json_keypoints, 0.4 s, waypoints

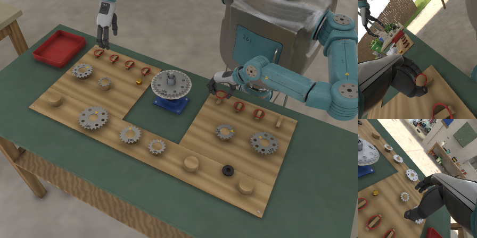R 527 -428 188, 0 -1 -100, 94 34 -1, 68, tips 15 5 124, 24 88 126, 6 89 126. L 376 -7 46, 0 -1 -100, -18 98 -1, 39, tips 15 -20 124, 24 -73 125, 6 -73 125. Base. Camera 1150 370 960, -49 -37 -79, -62 79 2
{"right": {"points": [527.8, -426.9, 308.3, 485.8, -442.7, 188.6, 568.8, -412.4, 188.0], "thumb": [15.4, 5.3, 124.4], "index": [23.8, 88.4, 125.6], "middle": [6.0, 88.7, 125.6]}, "left": {"points": [376.6, -5.5, 166.3, 371.1, 21.6, 45.9, 381.7, -36.1, 46.7], "thumb": [15.2, -19.6, 124.4], "index": [23.8, -73.1, 125.1], "middle": [6.1, -73.5, 124.9]}, "base": [0.0, 0.0, 0.000]}

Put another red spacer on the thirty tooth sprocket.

{"right": {"points": [527.8, -427.0, 308.7, 485.5, -442.9, 188.9, 569.2, -412.3, 188.4], "thumb": [15.2, 5.5, 124.4], "index": [23.7, 88.3, 125.5], "middle": [6.0, 88.2, 125.6]}, "left": {"points": [433.8, -92.1, 291.2, 429.4, -54.3, 174.1, 439.4, -108.1, 169.3], "thumb": [15.2, -21.7, 124.2], "index": [23.3, -72.3, 124.7], "middle": [6.1, -72.6, 124.6]}}
